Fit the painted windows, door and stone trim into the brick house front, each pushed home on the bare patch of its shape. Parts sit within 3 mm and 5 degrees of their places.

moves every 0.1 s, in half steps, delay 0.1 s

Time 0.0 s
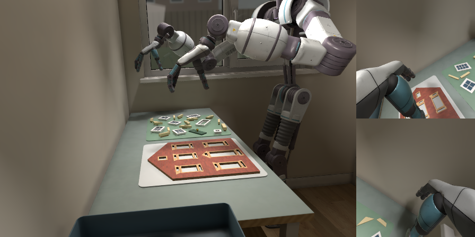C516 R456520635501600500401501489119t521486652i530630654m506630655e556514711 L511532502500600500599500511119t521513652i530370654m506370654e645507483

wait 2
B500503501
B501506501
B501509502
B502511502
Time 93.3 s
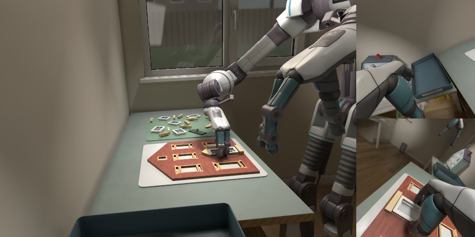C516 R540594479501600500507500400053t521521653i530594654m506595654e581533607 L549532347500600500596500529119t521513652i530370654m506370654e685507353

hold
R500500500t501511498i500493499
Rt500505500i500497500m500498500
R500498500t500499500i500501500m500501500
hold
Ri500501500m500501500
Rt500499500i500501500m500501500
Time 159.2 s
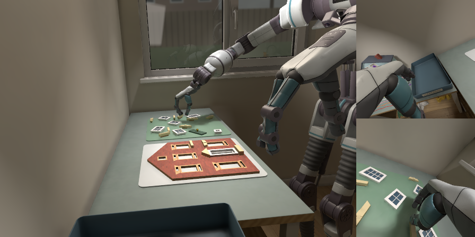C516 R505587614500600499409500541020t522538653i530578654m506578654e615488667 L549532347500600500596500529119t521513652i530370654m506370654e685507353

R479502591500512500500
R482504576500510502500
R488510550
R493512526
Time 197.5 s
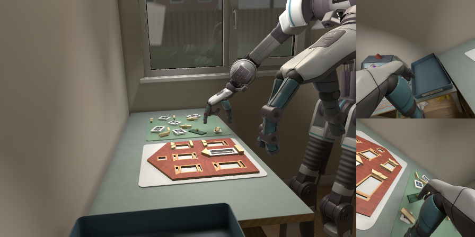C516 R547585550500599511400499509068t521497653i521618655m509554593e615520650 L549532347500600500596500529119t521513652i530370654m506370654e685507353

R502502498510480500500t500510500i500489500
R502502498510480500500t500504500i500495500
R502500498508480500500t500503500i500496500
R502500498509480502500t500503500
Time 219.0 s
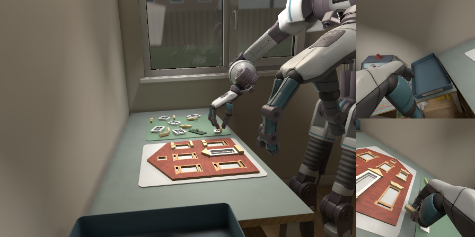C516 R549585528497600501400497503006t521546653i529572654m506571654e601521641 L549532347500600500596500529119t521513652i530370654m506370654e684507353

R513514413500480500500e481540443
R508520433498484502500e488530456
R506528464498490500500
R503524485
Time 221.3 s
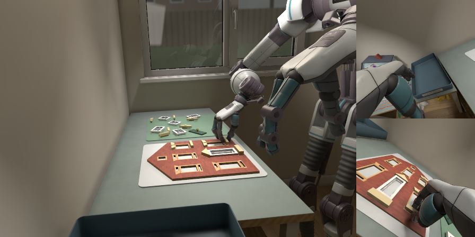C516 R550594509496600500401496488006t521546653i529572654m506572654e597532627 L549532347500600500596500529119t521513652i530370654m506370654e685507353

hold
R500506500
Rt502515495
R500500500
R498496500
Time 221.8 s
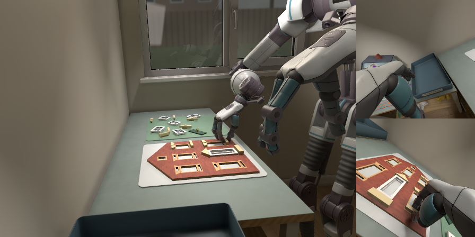C516 R550594509497600500401497488006t521546653i529572654m506572654e597532627 L549532347500600500596500529119t521513652i530370654m506370654e685507353

hold
hold
hold
hold
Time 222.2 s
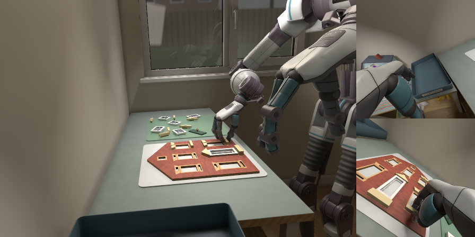C516 R550594509496600500401497488006t522546653i529572654m506571654e597532627 L549532347500600500596500529119t521513652i530370654m506370654e685507353

hold
hold
R498502500
R498504500
hold
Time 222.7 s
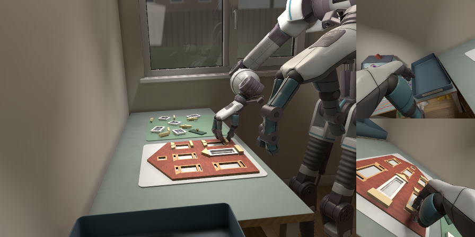C516 R550594509496600500401496488006t522546653i529572654m506571654e597532627 L549532347500600500596500529119t521513652i530370654m506370654e685507353

hold
hold
R500502500
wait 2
Rt501508498i500495498m500497499
Rt500499500i500499500m500499500
Ri500501500m500501500
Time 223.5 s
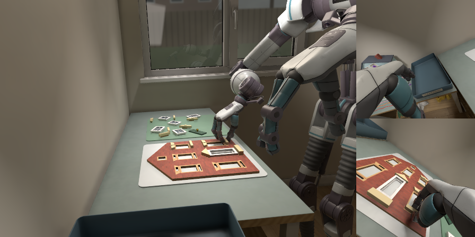C516 R550594509496600500401496488006t522546653i529572654m506572654e597532627 L549532347500600500596500529119t521513652i530370654m506370654e685507353

R500504500t500499500
Ri500501500m500501500
Rt500499500i500501500m500501500
Rt500496500i500503500m500503500
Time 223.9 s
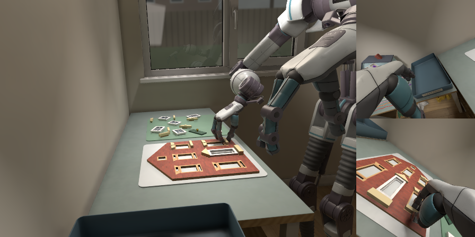C516 R550594509496600500401497488009t521544653i529574654m506573654e597532627 L549532347500600500596500529119t521513652i530370654m506370654e685507353

Rm500503499
Rt500495500
Ri500499500
R502502500t500495501
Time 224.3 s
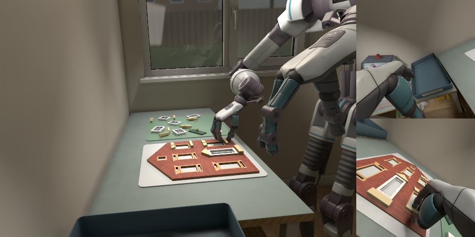C516 R550594509496600500401497488013t521543652i530577654m505576654e597532627 L549532347500600500596500529119t521513652i530370654m506370654e685507353

hold
hold
hold
R500500500
R502494500
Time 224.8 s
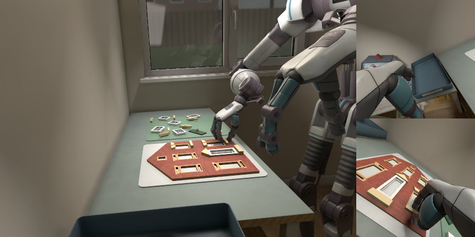C516 R550594509496600500401496488015t521541652i529575654m505577654e597532627 L549532347500600500596500529119t521513652i530370654m506370654e685507353

R500486500500500498500t501497501
R498478500499500494500t500499501
R502476502499500494500t500501500i500501500m500500501
R513480501t500501500
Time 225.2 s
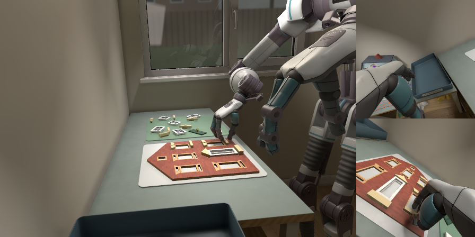C516 R550591509499600500401499488018t522538654i529575654m505577654e596531627 L549532347500600500596500529119t521513652i530370654m506370654e685507353

R521490502
R523500503
R519508502
R509512502
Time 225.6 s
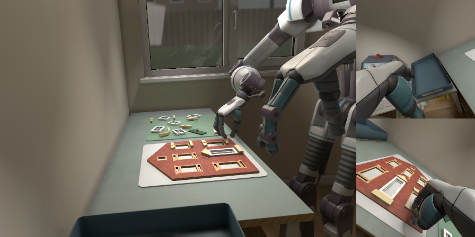C516 R554589509500600499401499488017t522539653i530576654m505577655e597531628 L549532347500600500596500529119t521513652i530370654m506370654e685507353

R502512500
R500512500
hold
R502508500i500501501m500501500
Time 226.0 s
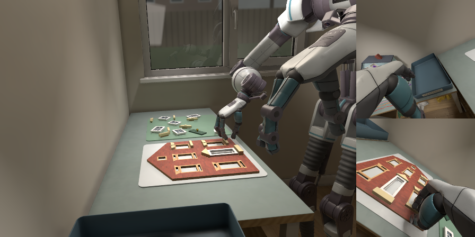C516 R554591509499600499401499488017t522539653i529575654m505576654e598531628 L549532347500600500596500529119t521513652i530370654m506370654e685507353

R500502500i501502501
R498492500502500498500
R498486500e489492498
R498488498i500501500
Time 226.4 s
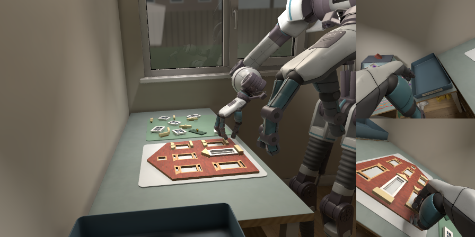C516 R554590509500600500401500488018t522539653i530577655m505577654e598531628 L549532347500600500596500529119t521513652i530370654m506370654e685507353

hold
Ri499500500
hold
hold
hold
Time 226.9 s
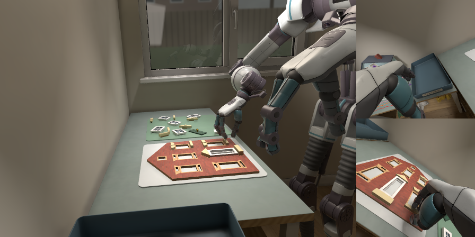C516 R554589509500600500401500488018t522539653i530577655m505577654e597530628 L549532347500600500596500529119t521513652i530370654m506370654e685507353

hold
R500504500
R502504502
hold
R500500500
hold
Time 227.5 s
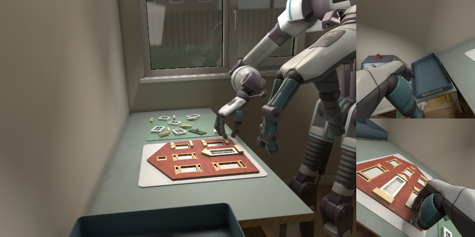C516 R554589509500600500401500488018t522539653i529577655m505577654e597530628 L549532347500600500596500529119t521513652i530370654m506370654e685507353

hold
R497494505500498500500
R491488514500496500500
R477488534500492500500t500496500i500503500m500504500
R462494558500488500500t500493500i500507500m500507500
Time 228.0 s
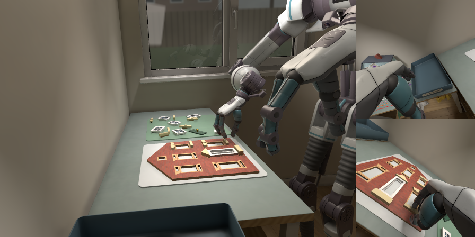C516 R553588510500600500401500487018t522539653i529577655m505577654e597529630 L549532347500600500596500529119t521513652i530370654m506370654e685507353

R447498577500482500500t500490500i500510500m500510500e503420577
R438500592498478500500t500489500i500511500m500511500e506406585
R433500597498476500500t500488500i500511500m500511500e508400582
R434500599498476498500t500488500i500511500m500511500
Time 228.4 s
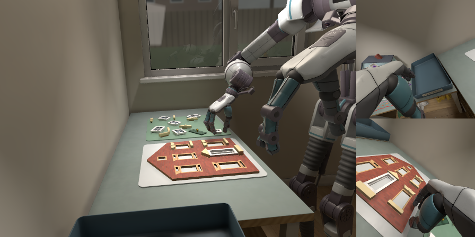C516 R543587524499600500403499475038t521529653i529587655m505587654e597515643 L549532347500600500596500529119t521513652i530370654m506370654e685507353

R431496597500476500500t500489500i500510500m500510500
R433498597500478500500t500493500
R435500596498478500500
R433500597498476498500
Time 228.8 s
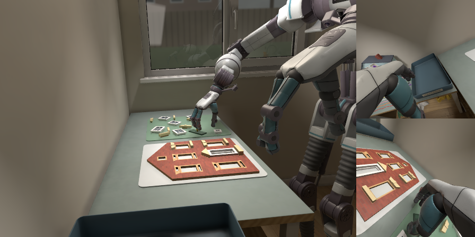C516 R530588544500600501409500459063t521516653i530599655m505600654e600497656 L549532347500600500596500529119t521513652i530370654m506370654e685507353

R433500597498476498500
R431500597500478500500
R433500597500478500500
R435500594500478500500
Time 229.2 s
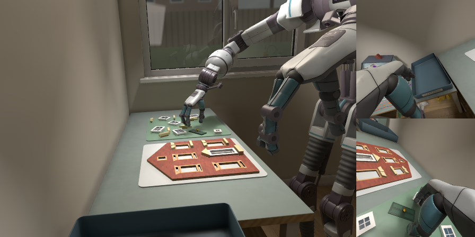C516 R517588564500600500417500445065t521515653i530600655m505601654e602484662 L549532347500600500596500529119t521513652i530370654m506370654e685507353

R436500592500478500500
R439500587500480500500
R441498585500480500500
R441500585500480500500
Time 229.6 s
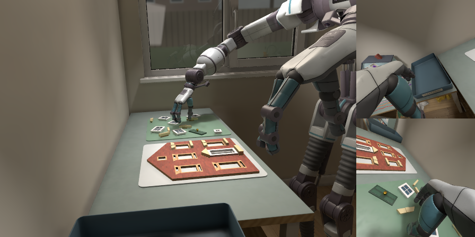C516 R504588583501600500426500432065t521515653i530600655m505601654e601478663 L549532347500600500596500529119t521513652i530370654m506370654e685507353

R439500587500478500500e487510488
R438500592500478500500
R434498592500476502500
R435502594500476500500
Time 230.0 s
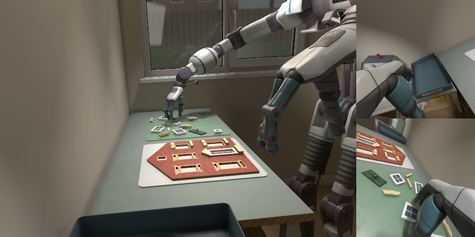C516 R492587601501600499437500422065t521515653i530600655m505601654e598481661 L549532347500600500596500529119t521513652i530370654m506370654e685507353

R436502592502478500500
R442504582502480500500
R455508563502484502500
R472512539502490502500e466518467
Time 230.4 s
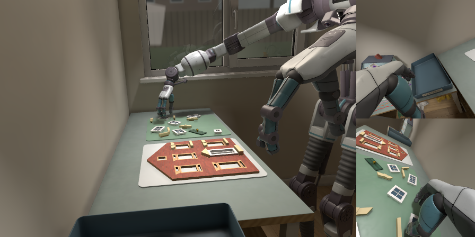C516 R479588619501600498450499413065t521515653i530600655m505601654e591489653 L549532347500600500596500529119t521513652i530370654m506370654e685507353

R486512521
R495506507502498500500
R500504502
hold
